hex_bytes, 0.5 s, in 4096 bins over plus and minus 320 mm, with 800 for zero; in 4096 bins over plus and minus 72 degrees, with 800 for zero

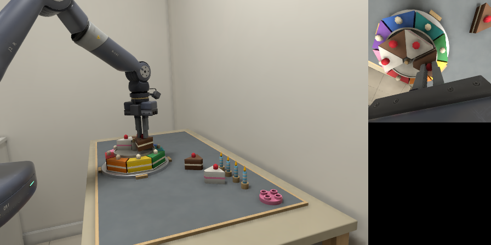R -161 208 901, -1 100 0, 93 1 -36, 14. Base. Camera 348, -1 19 98, 100 5 0

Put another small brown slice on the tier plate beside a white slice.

80D7E7854800800800E8D800800800
